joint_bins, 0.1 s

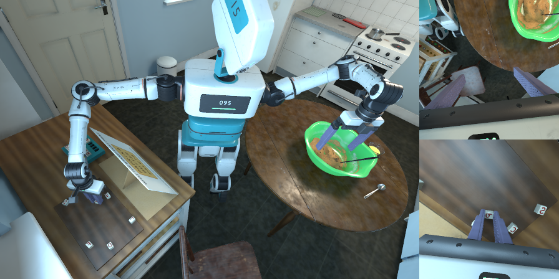R joints 87 83 -115 87 -88 62 16, 366 -548 35, -1 1 -100, -22 -97 0, 22. L joints 4 120 18 102 125 -103 20, 337 424 430, 0 0 -100, 0 100 0, 128. Torso joints 384. Base. Camera 805 -179 1003, -64 14 -75, 7 99 12

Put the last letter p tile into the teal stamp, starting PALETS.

133 132 132 132 126 136 129 19 129 128 128 128 128 128 128 255 128 128 128 128
